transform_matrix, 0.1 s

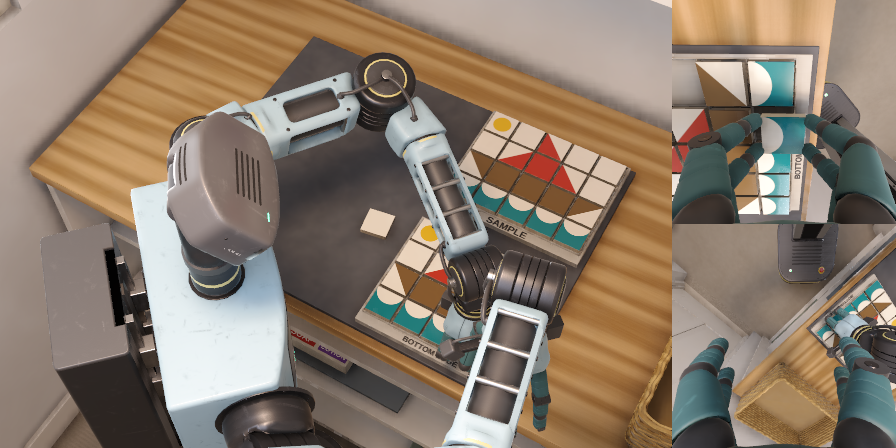R 372 -176 335, 0 0 -100, 0 100 0, 112, tips 19 -66 131, 19 66 131, -19 66 131, -19 -66 131. L 400 8 54, 0 0 -100, -71 -70 0, 41, tips 18 28 130, 19 -30 131, -19 -30 131, -19 28 131. Base. Camera 76 -668 1509, 10 54 -83, 97 -24 -4
right matrix: -1.000 0.000 -0.002 0.372 0.000 1.000 0.001 -0.176 0.002 0.001 -1.000 0.335; gripper: 0.112; thumb: 0.019 -0.066 0.131; index: 0.019 0.066 0.131; middle: -0.019 0.066 0.131; ring: -0.019 -0.066 0.131
left matrix: 0.701 -0.713 -0.002 0.400 -0.713 -0.701 0.002 0.008 -0.002 0.000 -1.000 0.054; gripper: 0.041; thumb: 0.018 0.028 0.130; index: 0.019 -0.030 0.131; middle: -0.019 -0.030 0.131; ring: -0.019 0.028 0.131
base: 0.000 0.000 0.000

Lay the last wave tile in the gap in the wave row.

right matrix: -1.000 0.000 -0.001 0.372 0.000 1.000 0.001 -0.176 0.001 0.001 -1.000 0.335
left matrix: 0.701 -0.713 -0.001 0.399 -0.713 -0.701 0.001 0.009 -0.002 0.000 -1.000 0.054; gripper: 0.027; thumb: 0.018 0.016 0.128; index: 0.019 -0.009 0.126; middle: -0.019 -0.010 0.126; ring: -0.019 0.009 0.126
